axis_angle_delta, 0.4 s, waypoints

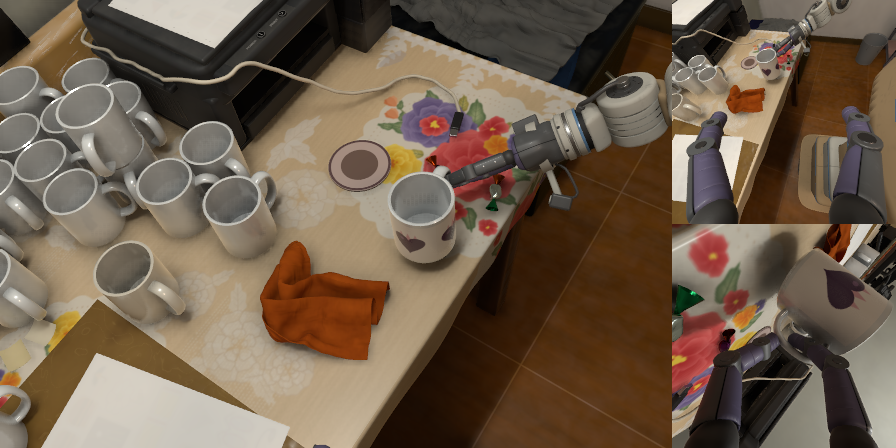R 400 -418 69, 79 45 -42, 5 63 77, 7, tips 0 -12 146, 0 12 147. L 275 -17 304, 17 -79 -59, -98 -16 -8, 126, tips 0 75 146, 0 -74 147. Camera 250 31 739, 34 -42 -84, -89 -43 -14

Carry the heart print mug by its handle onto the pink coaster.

right position: 8.4 -6.2 0.7; rotation: 0.05 -0.01 -1.00 10.6; gripper: 0.0; thumb: 0.0 1.2 -0.5; index: 0.0 -2.1 -1.0
left position: 0.0 0.0 0.0; rotation: -0.64 -0.76 -0.07 0.1
